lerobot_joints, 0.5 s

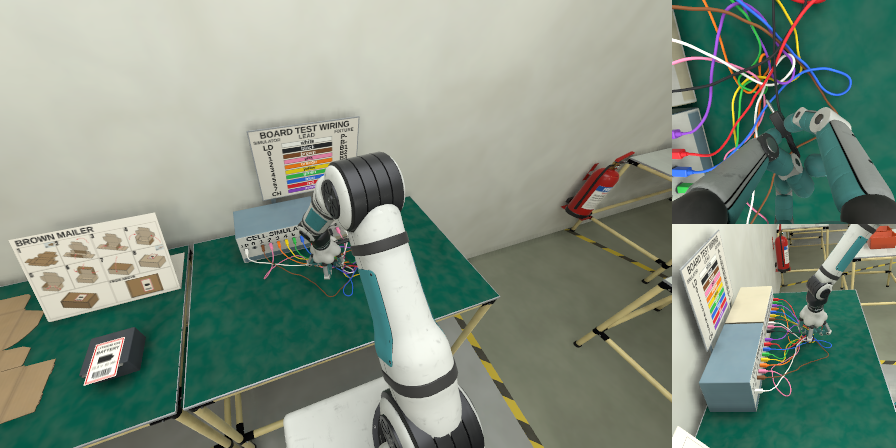R joints -4 38 106 -32 33 -88, 614 -28 956, 14 -27 -95, -46 83 -31, 39, tips 0 28 100, 12 -3 144, 16 22 109, -16 22 108, -11 -1 143. Torso joints 780. Base. Camera 22 160 1731, 69 -24 -68, -32 -95 0
{"j1.pos": -4.4, "j2.pos": 38.1, "j3.pos": 105.9, "j4.pos": -31.8, "j5.pos": 32.7, "j6.pos": -88.1, "grip.pos": 25, "thumb_x.pos": 0.0, "thumb_y.pos": 28.0, "thumb_z.pos": 99.9, "index_x.pos": 12.1, "index_y.pos": -2.6, "index_z.pos": 144.4, "middle_x.pos": 16.1, "middle_y.pos": 22.2, "middle_z.pos": 108.6, "ring_x.pos": -16.0, "ring_y.pos": 22.1, "ring_z.pos": 108.2, "little_x.pos": -10.7, "little_y.pos": -1.4, "little_z.pos": 142.9, "t1.pos": 779.6, "forward.pos": 0.0, "left.pos": 0.0, "turn_left.pos": 0.0}

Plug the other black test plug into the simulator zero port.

{"j1.pos": -17.6, "j2.pos": 40.5, "j3.pos": 102.7, "j4.pos": -36.6, "j5.pos": 25.6, "j6.pos": -104.1, "grip.pos": 25, "thumb_x.pos": 0.0, "thumb_y.pos": 28.5, "thumb_z.pos": 99.8, "index_x.pos": -0.9, "index_y.pos": -0.2, "index_z.pos": 136.5, "middle_x.pos": 15.7, "middle_y.pos": 22.2, "middle_z.pos": 109.0, "ring_x.pos": -15.6, "ring_y.pos": 22.2, "ring_z.pos": 107.8, "little_x.pos": 1.6, "little_y.pos": -2.3, "little_z.pos": 135.6, "t1.pos": 779.6, "forward.pos": 0.1, "left.pos": 0.1, "turn_left.pos": 0.0}
